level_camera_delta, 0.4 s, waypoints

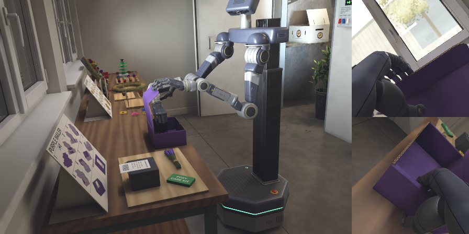R -112 575 1647, 2 100 -7, 33 -7 -94, 28, tips 15 26 124, 21 68 125, 4 68 125, -13 68 122, -27 71 110. L -117 340 1501, -82 56 -14, 55 83 10, 56, tips 15 -11 125, 21 -82 125, 4 -82 125, -12 -82 121, -28 -85 109. Base. Camera 1346, -2 30 95, 100 7 0

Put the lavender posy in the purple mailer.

R500460500500500500501t500500500i500501500m500500500r500500500l500499500 L530480510499500500499t500499500i500500500m499501500r500500500l500500500 B500500500
